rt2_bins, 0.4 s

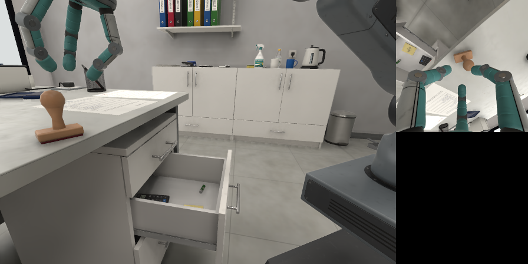R 269 663 527, 9 28 -96, 29 91 29, 43, tips 0 -31 146, 25 14 145, -25 15 145. Camera -91 606 528, 87 -38 -33, -39 -92 1

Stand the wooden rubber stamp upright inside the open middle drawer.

0 130 144 101 134 126 129 188 128 133 128 125 127 129 131 126 129
